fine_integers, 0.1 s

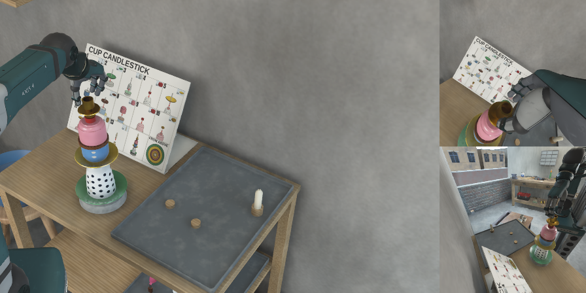R 202 470 370, -18 13 -97, 59 80 0, 45, tips 15 17 124, 23 77 126, 6 77 126. Base. Camera 422 -650 1121, 8 76 -64, 100 -9 3
20174,46969,36995,-9158,-27776,-992,4550,1503,1673,12446,2338,7733,12574,640,7712,12564,0,0,0

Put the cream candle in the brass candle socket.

21513,45910,39381,-9645,-27622,-1045,4370,1503,1873,12446,2338,7633,12574,640,7612,12564,-6,0,3
